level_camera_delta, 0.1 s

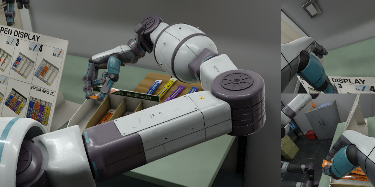R -165 695 1158, -30 65 -70, -90 4 43, 6, tips 21 40 153, 23 77 155, 9 56 79. L -421 531 1416, 0 100 0, -9 0 -100, 119, tips 22 14 152, 30 -130 154, 6 -130 154. Base. Camera 852, -3 52 86, 100 5 0

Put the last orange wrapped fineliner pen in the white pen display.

R504529502502500500494t502516495i502486496m500500500 L500500500 B500500500
